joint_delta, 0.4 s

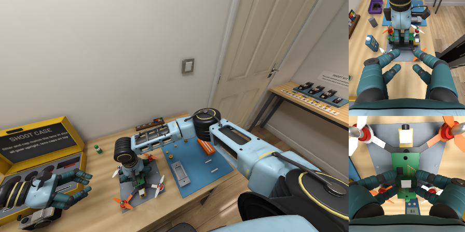R joints 76 11 -100 89 75 -78 -7, 410 28 871, 0 0 -100, 3 100 0, 31, tips 19 -25 109, 19 22 109, -19 23 109, -19 -24 110. L joints 56 81 -73 113 131 -57 9, 394 194 989, -2 -79 -62, -100 2 0, 26, tips 19 21 131, 19 -21 131, -19 -21 131, -19 21 131. Torso joints 748. Base. Camera 130 -33 1455, 67 -32 -67, -42 -91 0

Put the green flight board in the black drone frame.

R495499498495496507498485t500505497i500489493m500496498r500505498 L500500500499501500499499t500500500i500500500m500499500r500501500 B500500500
